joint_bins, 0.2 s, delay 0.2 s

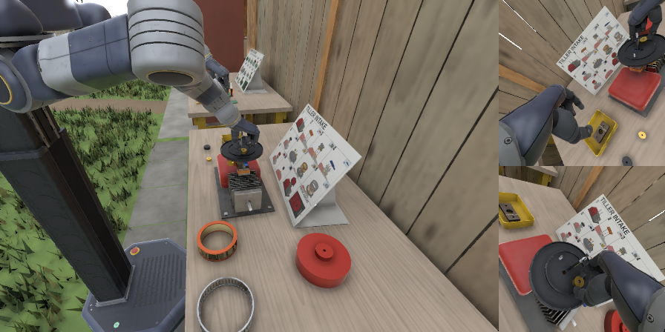R joints 24 100 -118 99 56 -41 70, 502 -25 220, -1 0 -100, 89 45 -1, 7, tips 15 31 124, 16 64 125, 7 43 69, -10 40 62, -21 39 56. L joints 84 98 -92 108 98 -49 -1, 459 311 322, 0 0 -100, -91 41 0, 22, tips 15 -21 124, 16 -72 125, 6 -43 74, -10 -40 66, -21 -40 59. Torso joints 633. Base. Camera 380 -688 606, 18 81 -56, 98 -20 1

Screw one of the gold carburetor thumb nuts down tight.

97 118 135 106 145 63 198 0 128 128 128 128 128 128 128 128 126 128 129 127 128 128 127 128 128 127 128 127 129 129 57 128 128 128 128 128 128 128 128 128 128 128 128 128 128 128 129 128 128 128
